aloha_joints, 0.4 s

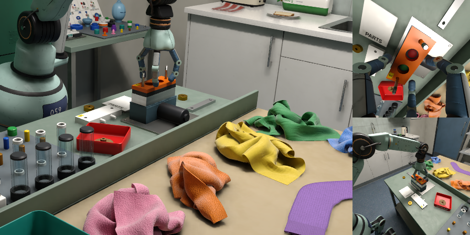R joints 18 25 73 3 71 -8, 531 -170 128, 1 -1 -100, 98 -19 1, 76, tips 0 -54 147, 36 23 146, -36 23 146. Torso joints 148. Base. Camera 1167 -1484 570, -37 86 -36, 91 42 6
[0.315, 0.439, 1.268, 0.057, 1.237, -0.132, 0.54, 0.000, -0.054, 0.147, 0.036, 0.023, 0.146, -0.036, 0.023, 0.146, 0.148, 0.000, 0.000, 0.000]

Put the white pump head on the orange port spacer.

[0.435, 0.319, 1.408, 0.083, 1.224, -0.258, 0.66, 0.000, -0.056, 0.147, 0.047, 0.027, 0.146, -0.048, 0.028, 0.147, 0.148, 0.000, 0.000, 0.000]
